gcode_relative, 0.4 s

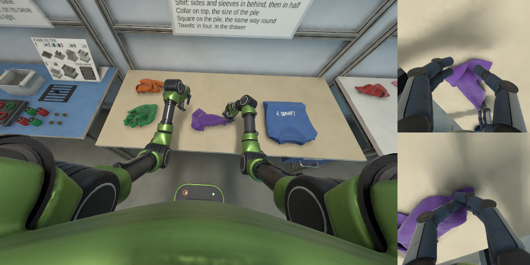R 629 -187 832, 0 0 -100, -51 -86 0, 0, tips 0 -10 141, 12 -8 142, -12 5 146. L 656 121 934, 0 0 -100, 88 -48 0, 38, tips 0 28 146, 12 -27 146, -12 -27 146. Base. Head 3 63. Camera 98 3 1645, 45 2 -89, 5 -100 0

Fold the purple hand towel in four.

T2 G91 G1 X23.3 Y-41.3 Z-32.9 A0.3 B-0.1 C3.3 S38.1
